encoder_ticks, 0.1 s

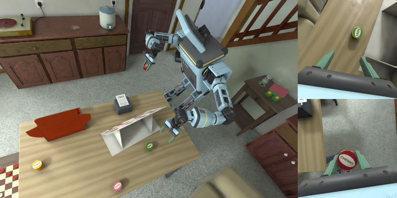R joints 99 45 -69 130 66 -98 69, 450 -164 164, 34 5 -94, 17 -99 1, 51. L joints 104 73 -80 96 72 -74 44, 550 492 120, 32 11 -94, 32 -95 -1, 80. Torso joints 402. Base. Camera 980 803 1075, -35 -52 -78, -91 37 17
3180,2559,1261,3531,2801,935,2835,51,3232,2874,1136,3139,2868,1210,2550,80,402,0,0,2048

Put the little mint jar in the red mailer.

3180,2560,1261,3531,2802,935,2835,43,3231,2771,1123,2979,2864,1244,2498,80,402,0,0,2048
